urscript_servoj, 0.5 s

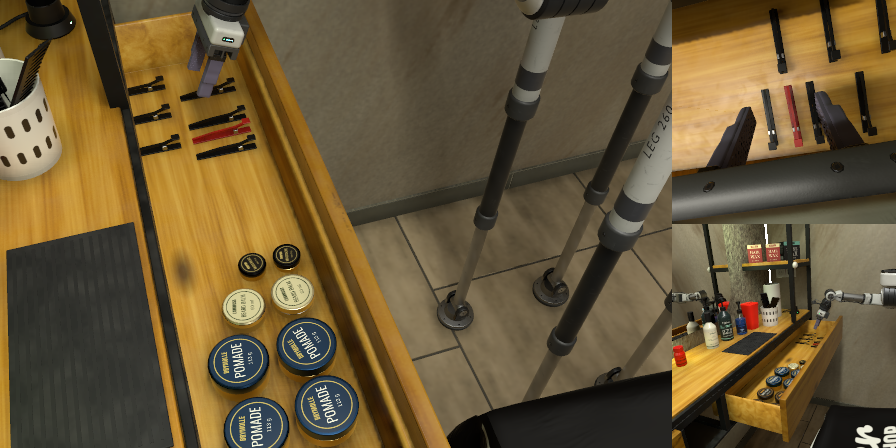R joints 96 74 -88 117 -111 77 18, 677 -257 138, 40 0 -92, 3 -100 1, 60. Torso joints 623. Camera 756 648 827, -21 -61 -77, -95 31 2
servoj([1.6675, 1.2902, -1.5274, 2.0434, -1.9405, 1.3471, 0.3204])
rq_move(116)
set_torso([0.623])

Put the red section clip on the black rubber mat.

servoj([1.6744, 1.2436, -1.5963, 1.9895, -2.0045, 1.2820, 0.2795])
